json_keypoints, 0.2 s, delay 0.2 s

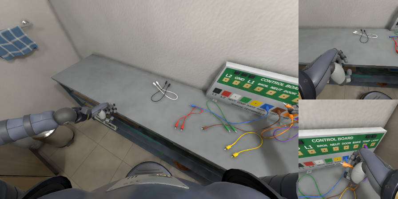R 359 -656 202, 46 24 -85, 48 -88 1, 2, tips 18 35 106, 18 57 108, 7 46 62, -10 43 56, -22 42 51. L 411 182 90, -10 -57 -82, -98 18 0, 13, tips 17 -27 107, 17 -67 107, 7 -44 74, -10 -40 66, -22 -39 60. Base. Head -2 52. Camera 125 -2 595, 62 -2 -79, -3 -100 0
{"right": {"points": [303.0, -684.9, 303.9, 353.6, -646.2, 201.6, 363.9, -665.2, 201.8], "thumb": [17.6, 34.5, 106.3], "index": [18.4, 56.6, 108.4], "middle": [6.6, 45.6, 62.2], "ring": [-10.4, 43.1, 55.6], "little": [-22.3, 42.0, 50.9]}, "left": {"points": [423.5, 250.1, 188.3, 395.1, 185.2, 90.1, 427.6, 179.4, 90.1], "thumb": [16.8, -27.3, 106.7], "index": [17.3, -67.1, 107.2], "middle": [6.5, -43.6, 74.0], "ring": [-10.0, -40.2, 66.2], "little": [-21.6, -39.2, 59.7]}, "base": [0.0, 0.0, 0.000], "head": [-0.033, 0.903]}

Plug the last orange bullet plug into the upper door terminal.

{"right": {"points": [303.2, -681.4, 298.1, 363.3, -660.7, 195.8, 367.0, -680.3, 196.0], "thumb": [18.9, 48.9, 98.2], "index": [21.6, 41.7, 99.3], "middle": [6.6, 45.6, 62.3], "ring": [-10.5, 43.3, 55.3], "little": [-21.9, 42.0, 51.1]}, "left": {"points": [423.5, 250.0, 188.5, 395.0, 185.1, 90.3, 427.9, 179.2, 90.3], "thumb": [16.8, -27.4, 106.7], "index": [18.0, -67.4, 107.3], "middle": [6.5, -43.6, 74.2], "ring": [-10.1, -40.4, 66.2], "little": [-21.2, -39.3, 59.2]}}
